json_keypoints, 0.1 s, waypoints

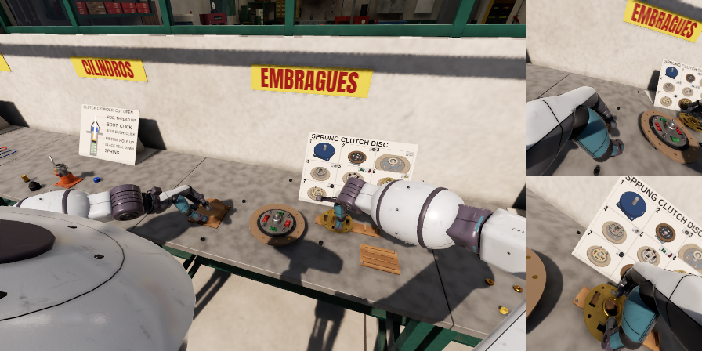R 825 -290 35, 3 0 -100, 100 -9 3, 31, tips 24 23 135, 24 93 137, 9 54 93. L 667 181 120, 13 -69 -71, -98 -19 0, 15, tips 22 -33 153, 23 -83 155, 8 -55 92. Base. Camera 113 -175 704, 80 20 -57, 23 -97 -2
{"right": {"points": [820.8, -289.8, 155.2, 799.5, -288.2, 34.4, 850.0, -292.6, 36.1], "thumb": [24.3, 22.6, 134.6], "index": [24.1, 93.4, 136.9], "middle": [8.6, 54.2, 93.0]}, "left": {"points": [651.3, 264.0, 205.3, 650.4, 177.7, 120.1, 684.5, 184.2, 120.3], "thumb": [21.9, -33.5, 153.2], "index": [23.0, -82.6, 154.6], "middle": [8.1, -54.6, 92.5]}, "base": [0.0, 0.0, 0.000]}

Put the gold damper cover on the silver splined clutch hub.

{"right": {"points": [823.7, -289.2, 147.3, 802.5, -287.4, 26.5, 853.3, -291.9, 28.3], "index": [24.0, 93.2, 136.5], "middle": [8.6, 53.8, 92.6]}, "left": {"points": [651.7, 264.1, 205.1, 651.0, 177.8, 120.0, 684.5, 184.2, 120.1], "thumb": [21.8, -33.7, 153.2], "index": [23.3, -83.0, 154.9], "middle": [8.0, -54.8, 92.6]}, "base": [0.0, -0.4, 0.000]}
